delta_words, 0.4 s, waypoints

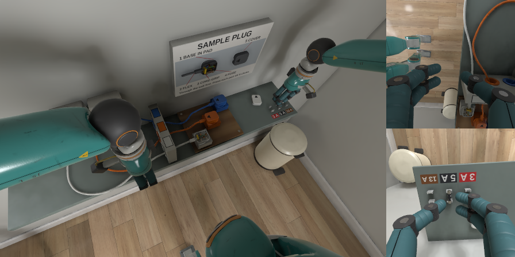R 387 587 458, -1 100 0, -91 -1 -41, 14, tips 0 -16 146, 12 15 147, -12 15 146. L -100 479 138, 1 100 -1, -40 1 92, 30, tips 0 24 146, 12 -23 146, -12 -23 146. Base. Camera 633, 4 88 48, 100 -5 0

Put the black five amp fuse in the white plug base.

R right 2 down 26 open 1t500502500i500498500m500498500 L right 0 open 1t500500500i500500500m500500500 B500500500
